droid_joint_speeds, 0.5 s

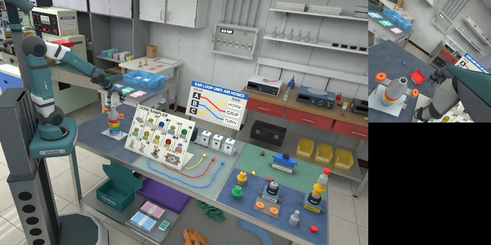R joints -35 -10 137 14 5, 380 249 1136, 0 6 -100, 85 52 3, 70, tips 15 4 124, 24 90 126, 6 89 125. Torso joints 701. Base. Camera 335 -1233 1786, 29 83 -47, 95 -29 9

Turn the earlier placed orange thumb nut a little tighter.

[-0.01, -0.04, -0.03, 0.11, -0.14, 0.27, 0.000, 0.000, 0.000, 0.000, 0.000, 0.000, 0.000, 0.000, 0.000, 0.000, 0.000, 0.000, 0.000]
